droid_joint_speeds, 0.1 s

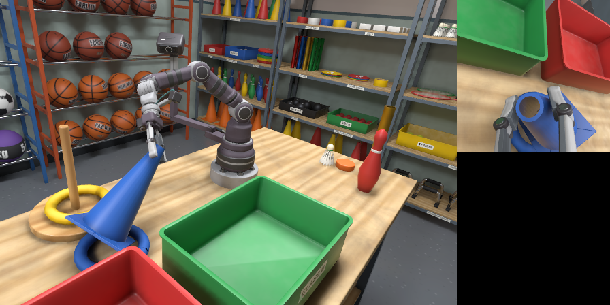R joints 30 45 11 69 -63 39 94, 367 48 221, 36 70 -61, 74 18 65, 31. Camera 754 575 532, -71 -57 -42, -66 75 9

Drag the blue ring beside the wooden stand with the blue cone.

[0.42, -0.28, 0.01, 0.39, -0.50, 0.32, 0.04, 1.00]
